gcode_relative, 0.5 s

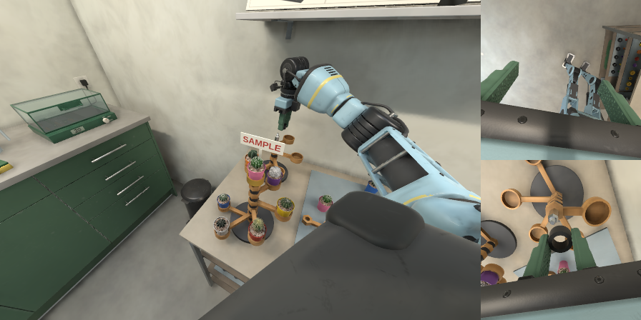R 565 -517 272, 0 0 -100, 25 -97 0, 29. L 334 396 420, 0 0 -100, 26 -97 0, 110. Base. Head -32 40. Camera 149 -45 591, 65 -41 -64, -53 -85 0

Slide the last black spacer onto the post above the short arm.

T1 G91 G1 X7.3 Y11.3 Z-10.0 A0.0 B0.0 C0.0 S17.0
